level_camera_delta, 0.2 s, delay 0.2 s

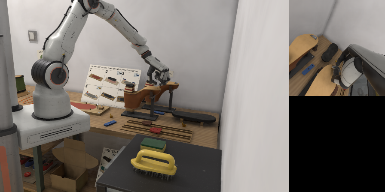R 103 355 1408, -1 100 3, 98 1 -19, 4, tips 24 48 155, 25 82 158, 9 64 92, -14 60 82, -30 59 74. Base. Camera 577, 1 29 96, 100 -5 0

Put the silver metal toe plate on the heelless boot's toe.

R500502504501500500496t500503499i501496498m500500500r500500500l500500500 B500500500
